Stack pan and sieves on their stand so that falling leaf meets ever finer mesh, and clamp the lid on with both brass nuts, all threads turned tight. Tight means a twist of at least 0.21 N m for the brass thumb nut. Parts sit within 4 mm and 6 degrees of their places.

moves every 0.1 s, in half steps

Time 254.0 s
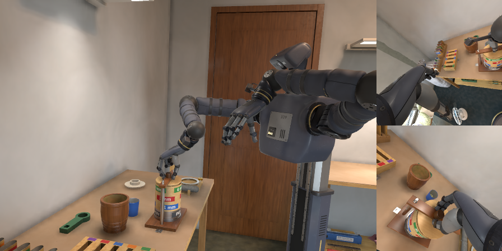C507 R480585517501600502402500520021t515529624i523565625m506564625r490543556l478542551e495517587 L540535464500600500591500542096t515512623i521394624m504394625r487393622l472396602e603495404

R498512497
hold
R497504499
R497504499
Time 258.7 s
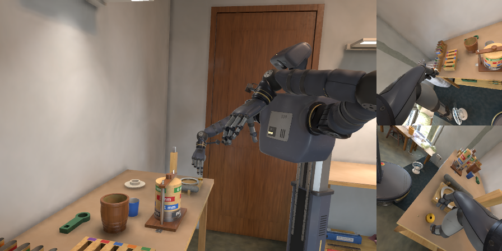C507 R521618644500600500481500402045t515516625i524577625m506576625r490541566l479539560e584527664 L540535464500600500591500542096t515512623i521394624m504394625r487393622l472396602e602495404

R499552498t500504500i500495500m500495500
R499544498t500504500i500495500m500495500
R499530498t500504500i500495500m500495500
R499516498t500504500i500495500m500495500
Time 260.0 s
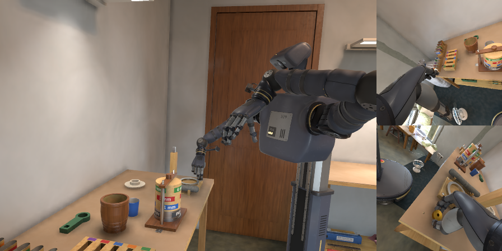C507 R521627644500600500481500402022t515527624i524565625m506565626r490541564l479539557e581532664 L540535464500600500591500542096t515512623i521394624m504394625r487393622l472396602e602495404

Ri499492498m500491497r500500497l501501497
R499498498t501514496
R499492498r499500497
R499474498t501515496r499500497l500500498
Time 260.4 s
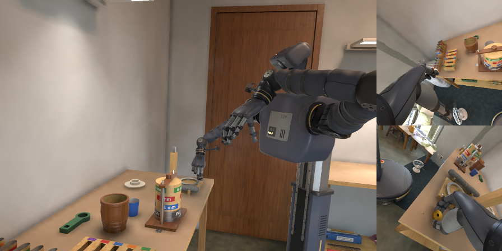C507 R521626644500600500481500402022t515527624i524564625m506564626r490540560l479540555e582531664 L540535464500600500591500542096t515512623i521394624m504394625r487393622l472396602e602495404

R497452495
R491430477500494500500m499492497r500501497l500500498
R485418455500488500500
R477432430502482499500
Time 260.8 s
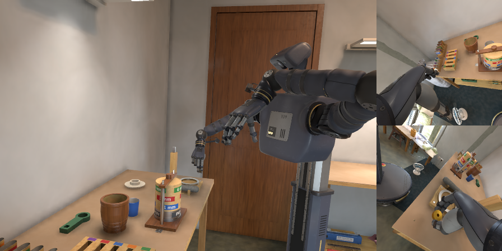C507 R520611639499600500485500401022t515527624i524564625m506564626r490541557l479540552e584525665 L540535465500600500591500542096t515512623i521394624m504394625r487393622l472396602e602495404

R470452411499476498500r500501499l500501499
R466464401499474498500
R468468400500474500500
R468470400500472500500r500501499l500501499
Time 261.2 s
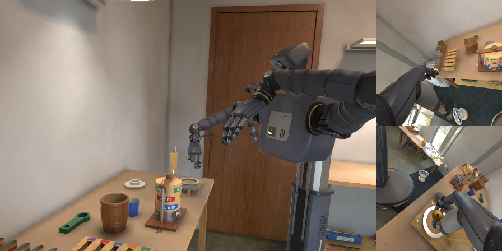C507 R513601618500600500505500400022t515527624i524564625m506564626r490542557l478541552e573521665 L540535464500600500591500542096t515512623i521394624m504394625r487393622l472396602e602495404

R468468400500472500500
R468468400499474498500
R468470400499474498500
R467470399498474501500
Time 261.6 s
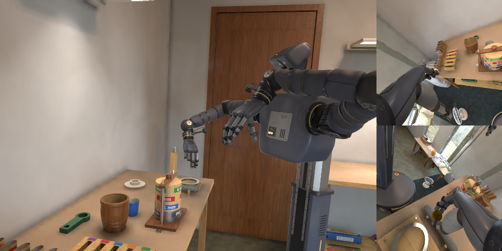C507 R507595599501600501523500403022t515527624i524564625m506564626r490542556l478542551e553521661 L540535464500600500591500542096t515512623i521394624m504394625r487393622l472396602e602495404

R467468399498474501500
R468468400500474500500
R468468400500474500500
R468468400498474501500
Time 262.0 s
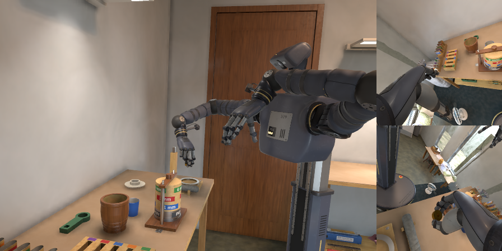C507 R500586574500600501545500411022t515527624i524564625m506564626r490542556l478542551e531520651 L540535464500600500591500542096t515512623i521394624m504394625r487393622l472396602e602495404

R468470400500472500500e426482439 Le509492499
R468470400500472500500e429476433
R468468400500474500500
R468468400499474498500
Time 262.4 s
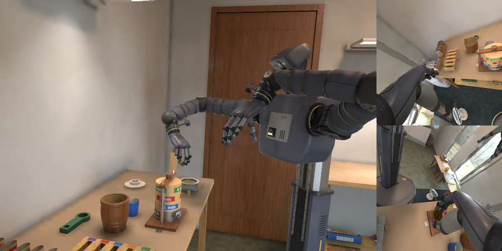C507 R494580555500600501561500420022t515527624i524564625m506564626r490542556l478542551e511516632 L540535464500600500591500542096t515512623i521394624m504394625r487393622l472396602e602495404

R468468400497474499500
R468470400498474501500
R465470400501474502500
R467468399500472500500e468480400
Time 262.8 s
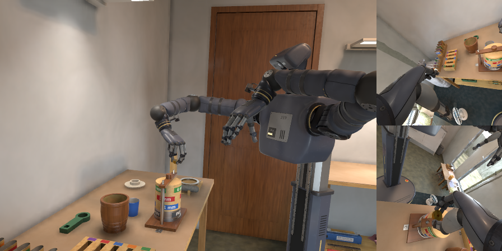C507 R486571530500600500577500436022t515527624i524564625m506564626r490542556l478542551e499515609 L540535465500600500591500542096t515512623i521394624m504394625r487393622l472396602e602495404

R467470399500472500500e478480397
R465474400501474502500e485480385
R465484400501474502500e496492385
R468518412498478501500e503508400
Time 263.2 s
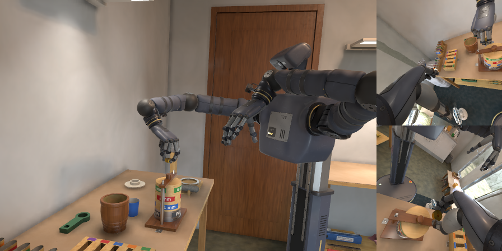C507 R480565511500600500588500452022t515527624i524564625m506564625r490542556l478542551e495513579 L540535464500600500591500542096t515512623i521394624m504394625r487393622l472396602e602495404

R473558432498484501500e506524421
R481568460501490502500e507528461
R486558485e499518498
R489534497e495502519
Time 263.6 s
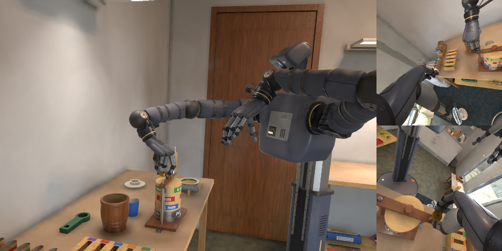C507 R477577498500600500593500462022t515527624i524564625m506564625r490543556l478542551e497520563 L540535464500600500591500542096t515512623i521394624m504394625r487393622l472396602e602494404

hold
hold
hold
hold
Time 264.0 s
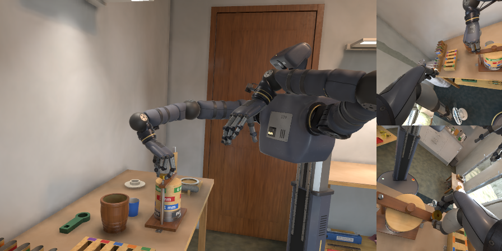C507 R477578499500600500592500462022t515527624i524564625m506564626r490543556l478542551e497521563 L540535464500600500591500542096t515512623i521394624m504394625r487393622l472396602e602495404

hold
hold
R492502495
hold
hold
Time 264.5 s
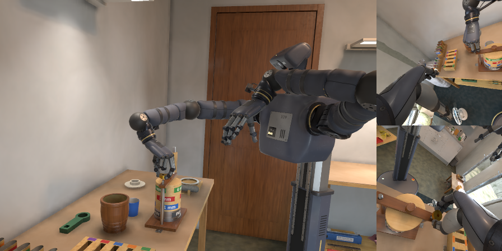C507 R476578499500600500592500462022t515527624i524564625m506564626r490543556l478542551e497521563 L540535464500600500591500542096t515512623i521394624m504394625r487393622l472396602e602495404

hold
hold
R495512499
R495520499
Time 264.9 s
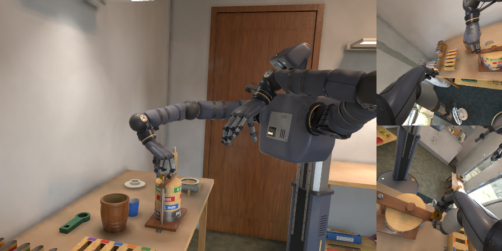C507 R476579499500600500592500462022t515527624i524564625m506564625r490543556l478542551e497521563 L540535464500600500591500542096t515512623i521394624m504394625r487393622l472396602e602495404

R493520497
R495516496
R493512497
hold
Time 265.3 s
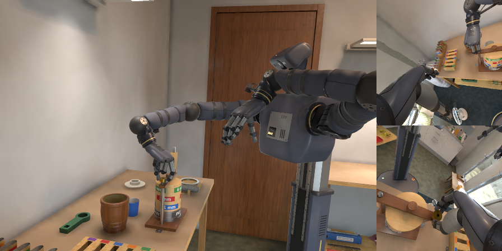C507 R477581499500600500592500462022t515527624i524564625m506564625r490543556l478542551e497523563 L540535464500600500591500542096t515512623i521394624m504394625r487393622l472396602e602495404

hold
R493512497t500518495i499492498m500491497
R493518497500502500500t502528490i498487496m500486494r499500501l500500501
R493514497500512500500t503532487i498485495m500484493
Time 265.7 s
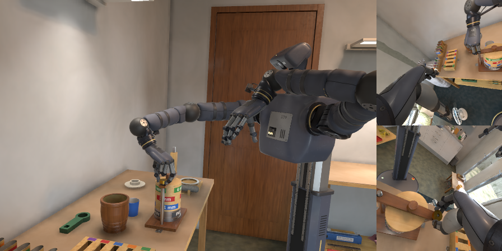C507 R477583499500600500592500460021t514528624i524563625m506564625r490542556l478542551e497524563 L540535464500600500591500542096t515512623i521394624m504394625r487393622l472396602e602495404

R493506497500524500500t504533487i497484495m500483493r500501500
R495506499500542500500l501500500e485480577
R495506499500560500500
R495506499500580500500t504531488i498485495m499484493e490470608
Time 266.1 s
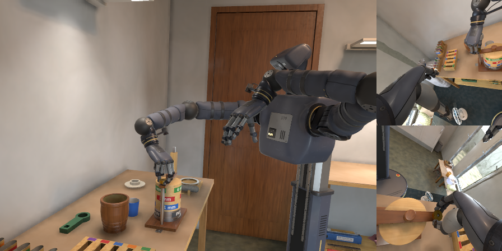C507 R477583499499600501571501429021t514528624i524563625m507564626r490543556l478542551e495522574 L540535464500600500591500542096t515512623i521394624m504394625r487393622l472396602e603495404

R495506499500594500500t505530489i498486495l500500499
R495506499499594498500t505528490m499485494e504446596
R495506499499588498500t505527491i497487496m499486494
R495506499500578500500t504526491i497488496e511418542
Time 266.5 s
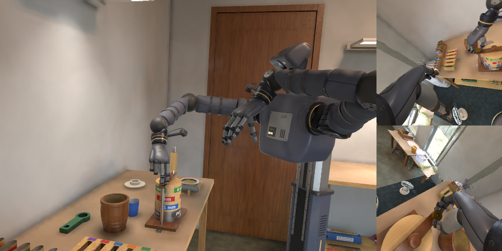C507 R477583498500600501510501401021t514528624i524563625m507564626r490543556l478542551e495514590 L540535465500600500591500542096t515512623i521394624m504394625r487393622l472396602e602495404

R495506499498566501500m499487494
R495506499500558500500t504525492i498488496e520396486
R492506498500550500500m499487495
R489504497500538500500t504526491
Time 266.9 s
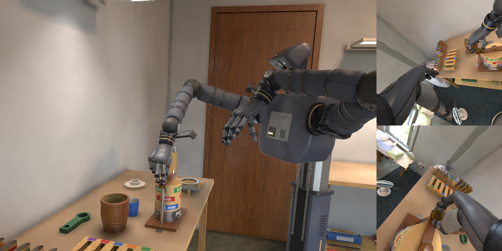C507 R477583498499600500470499405021t515527624i524563625m506564625r490543556l478542551e498496586 L540535464500600500591500542096t515512623i521394624m504394625r487393622l472396602e602495404

R490502499500532500500e534408447
R490504499502530499500e528432465
R493506500502532499500t504527490i498487495m499486494e514468492
R497508499503548498500e493516527
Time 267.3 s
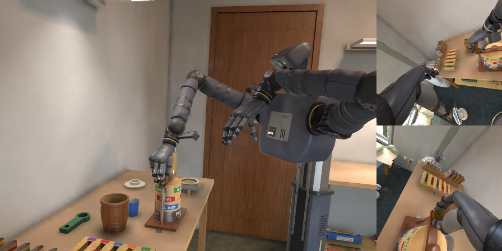C507 R477583499500600500447500415020t514528624i524563625m506564626r490543556l478542551e502486578 L540535464500600500591500542096t515512623i521394624m504394625r487393622l472396602e602495404

R496506500502568499500e480546537
R493506500500584500500t506528489i497486495m500484493e479554524
R495506499500596500500t505529489i497484495e483554491
R496504498500602500500t504530489
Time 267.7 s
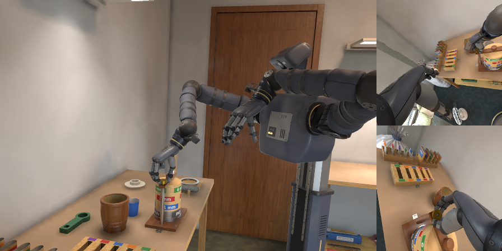C507 R476583499500600499406500465020t516528624i525564625m506564625r490543556l478542551e497498579 L540535465500600500591500542096t515512623i521394624m504394625r487393622l472396602e602495404

R496506498502604499500
R496506498502606499500e511506421
R496504498502606499500t504529490i496486495m499486494
R496504498502604499500t504528490e509538434
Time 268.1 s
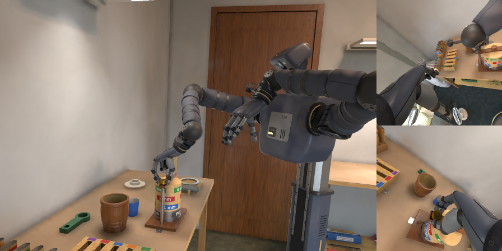C507 R476583499500600499409500542021t515528624i524563625m506563625r490543556l478542551e499503563 L540535464500600500591500542096t515512623i521394624m504394625r487393622l472396602e602495404

R497506499502604499500t505527490i497487495m499487494
R497506499503600498500t505527491i498487496e517526443
R497504499503584498500
R499504498501562497500t504528490
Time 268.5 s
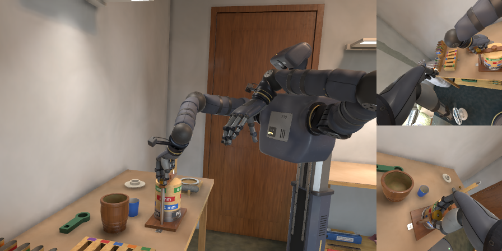C507 R476583499499600500455500589021t516527624i524563625m505563625r490543556l478542551e502512549 L540535464500600500591500542096t515512623i521394624m504394625r487393622l472396602e602495404

R497506499501532497500
R496506498
hold
hold
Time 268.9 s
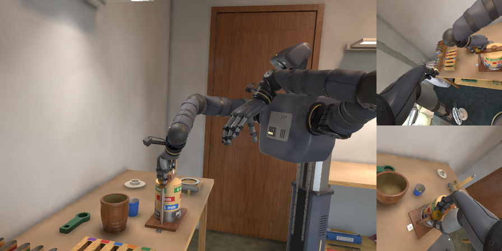C507 R476583499500600500463500593021t516528624i524564626m505563625r490543556l478542551e503514547 L540535464500600500591500542096t515512623i521394624m504394625r487393622l472396602e602495404

R496504498499498498500t501517495i499491497m501492497
R496502498499492498500t500503500i500498500m500499500
R496502498500476500500t500499500i500501500m500501500e493468523
R496504498500454500500t500498500i499503500m499502500
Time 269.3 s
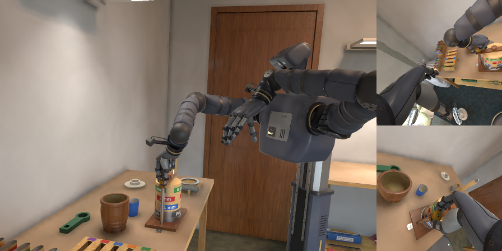C507 R476583499500600500450500587024t516525625i524565626m505564626r490543556l478542551e502512548 L540535464500600500591500542096t515512623i521394624m504394625r487393622l472396602e602495404

R496504498500428500500t500497499i500504499m500504499
R496504498500408500500t499495500i500506500m500506500r500499501l500499501
R497502499500400500500t499494500i500507500m501508500r500500503e482454579
R497502499500398500500t499496500m501506500r500499504l500499504
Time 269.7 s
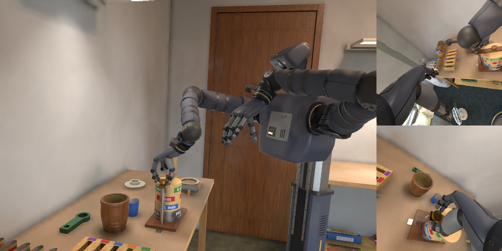C507 R476583499500600500406500534037t516520625i524572626m505572625r490543558l478541551e499505561 L540535464500600500591500542096t515512623i521394624m504394625r487393622l472396602e602495404

R497504499499398498500t499499500m501503500r500497505l501499504e488466589
R498504497499398498500r500498506l501499506
R498504497500398500500r500500504e496480594
R497504499500400500500r500501503l501499504
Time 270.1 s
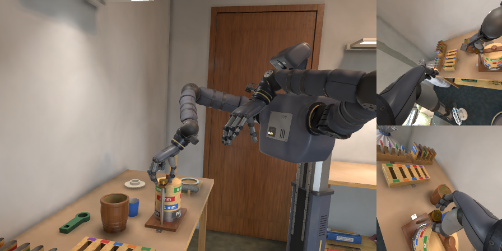C507 R477583499500600501410500457039t515520625i523574626m506573625r490541564l479540558e496501579 L540535464500600500591500542096t515512623i521394624m504394625r487393622l472396602e602495404

R497504499499410498500r500500502l500500502e504486572
R496504498499420498500e508474549
R495502496499428498500l500500501
R493502497500440500500r500499501e508474521
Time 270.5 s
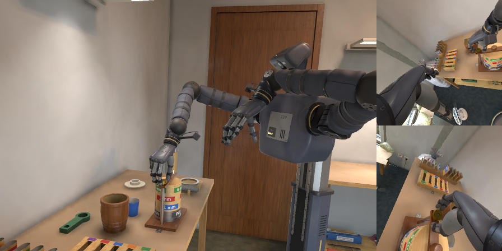C507 R477583499500600500449500414039t515520625i523574626m506573625r490541566l479539560e497499588 L540535464500600500591500542096t515512623i521394624m504394625r487393622l472396602e602495404

R492502498500450500500e502498522
R492502498500452500500e495536543
R493504500500448500500e492568549
R493504500500444500500e494574536
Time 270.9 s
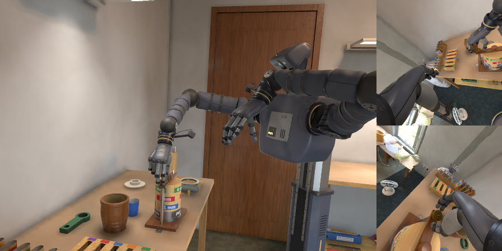C507 R477583499500600500480500402039t515520625i523574626m506573625r490540566l479539560e496508593 L540535464500600500591500542096t515512623i521394624m504394625r487393622l472396602e602495404

R495504499500440500500e497574523
R495504499500430500500
R496504498500420500500
R495502496500410500500
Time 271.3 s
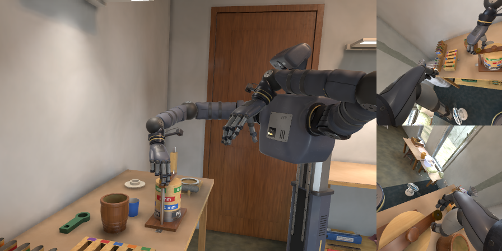C507 R477583499501600500540500408039t515520625i523574626m506573625r490540566l479539560e495524590 L540535464500600500591500542096t515512623i521394624m504394625r487393622l472396602e603495404

R496504498501402502500
R493504497499398503500
R492506495500396500500e512494395
R491504493501406502500
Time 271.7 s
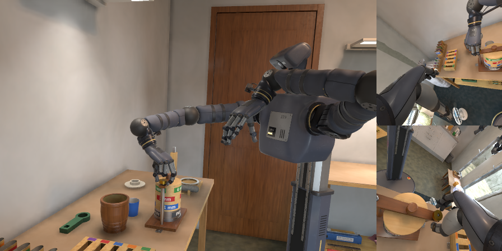C507 R477583499501600499589499454039t515520625i523574626m506573625r490540566l479539560e496528567 L540535465500600500591500542096t515512623i521394624m504394625r487393622l472396602e602495404

R489504493502422503500
R490504495504448502500
hold
R487504498501496502500
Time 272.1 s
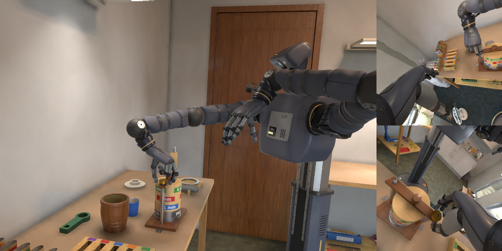C507 R477583498500600500600500492039t515520625i523574626m506573625r490540566l479539560e501528551 L540535464500600500591500542096t515512623i521394624m504394625r487393622l472396602e602494404

hold
Rt500502500i500499500m500499500
Rt500510500i500490500m500491500
R490506492503502501500t500513500i500488500m500488500
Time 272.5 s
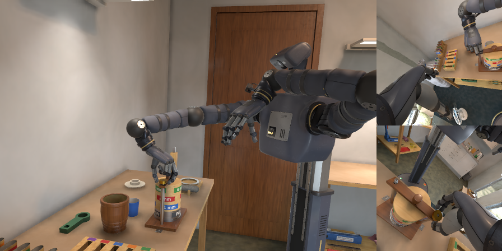C507 R476583499500600499600500491029t515525625i524569626m506569626r490540566l479539560e501528551 L540535464500600500591500542096t515512623i521394624m504394625r487393622l472396602e602494404

R490506495503510501500t500503500i500496500m500497500
R490504495500518500500t501509497i500497498m500497498r500500498l500500499
R492504498499544498500t502522493i499492497m500492496r500500497l500500497e469492589
R495504499500580500500t503532487i498486495m499486494l501500497
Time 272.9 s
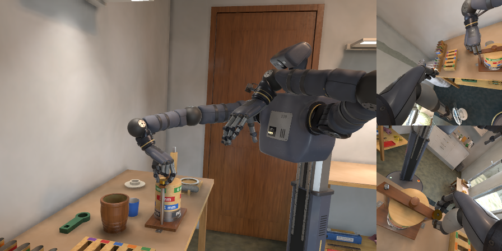C507 R476583499500600501594501465022t515529624i524566625m506566625r490540564l479539558e499528558 L540535464500600500591500542096t515512623i521394624m504394625r487393622l472396602e602494404

R497504499500600500500i498486495r500500497
R497502499499604498500t504530488i497484495m499485494r500500497l501501497e483484650
R498502497499602498500
R498502497498598501500r500500497e500460609
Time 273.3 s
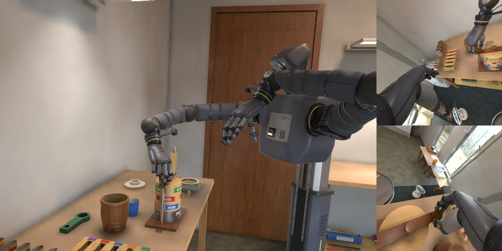C507 R476583499500600501542501409020t514530624i524566625m505565624r491540561l479540555e495526584 L540535465500600500591500542096t515512623i521394624m504394625r487393622l472396602e603495404

R496502498498588501500r500500497l500500498e503444582
R496502498497574499500
R495502496499566498500r499501497l500500498
R495502496500562500500e506434517
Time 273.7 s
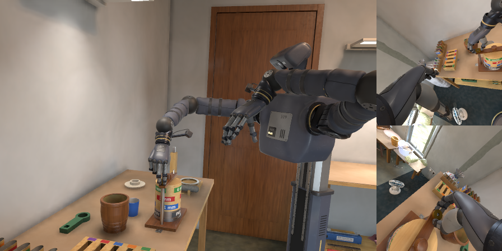C507 R477583499500600500488500401020t515530624i523566625m505565624r490540558l479540553e495517595 L540535465500600500591500542096t515512623i521394624m504394625r487393622l472396602e602495404

R496502498500560500500e507444515
R496502498500558500500r500501499l500501499e504470511
R496502498502562499500
R495502499502570499500
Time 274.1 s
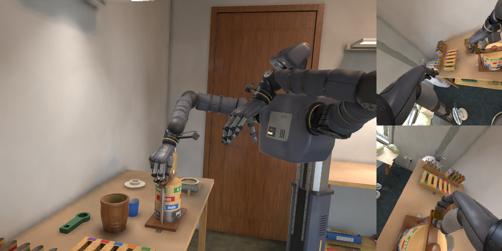C507 R477583499500600501445501416020t515530624i523566625m505565625r490541557l478541552e496510594 L540535464500600500591500542096t515512623i521394624m504394625r487393622l472396602e602495404

R493502497500576500500i498484495r500502499l500501499
R493502497500586500500
R493502497500596500500e498494445
R493504497501604502500
